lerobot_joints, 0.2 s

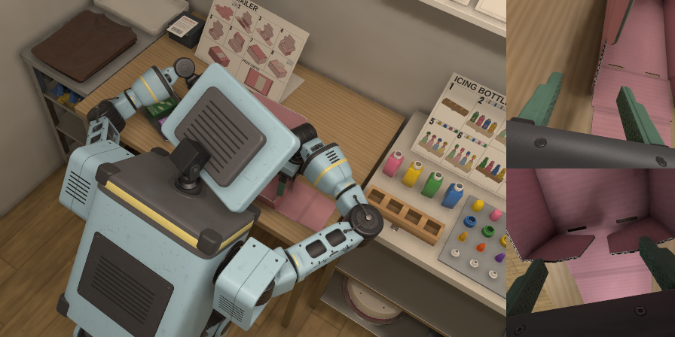R joints 120 30 -81 100 93 -99 -21, 497 -117 94, -10 0 -100, 99 2 -10, 99. L joints 90 45 -43 83 108 -83 -61, 588 215 103, 2 -77 -64, -100 -2 0, 60. Torso joints 304. Base. Camera -382 -461 1445, 51 28 -81, 56 -82 7
{"right_j1.pos": 119.8, "right_j2.pos": 29.9, "right_j3.pos": -81.0, "right_j4.pos": 100.1, "right_j5.pos": 93.2, "right_j6.pos": -99.4, "right_j7.pos": -20.9, "right_grip.pos": 90, "left_j1.pos": 90.1, "left_j2.pos": 44.8, "left_j3.pos": -42.8, "left_j4.pos": 82.8, "left_j5.pos": 107.5, "left_j6.pos": -82.6, "left_j7.pos": -60.5, "left_grip.pos": 55, "t1.pos": 303.7, "forward.pos": 0.0, "left.pos": 0.0, "turn_left.pos": 0.0}

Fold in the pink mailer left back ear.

{"right_j1.pos": 119.2, "right_j2.pos": 30.8, "right_j3.pos": -81.6, "right_j4.pos": 102.9, "right_j5.pos": 89.6, "right_j6.pos": -97.3, "right_j7.pos": -19.5, "right_grip.pos": 91, "left_j1.pos": 90.2, "left_j2.pos": 44.7, "left_j3.pos": -42.9, "left_j4.pos": 82.5, "left_j5.pos": 107.5, "left_j6.pos": -82.7, "left_j7.pos": -60.6, "left_grip.pos": 55, "t1.pos": 303.6, "forward.pos": -0.1, "left.pos": 0.0, "turn_left.pos": 0.0}
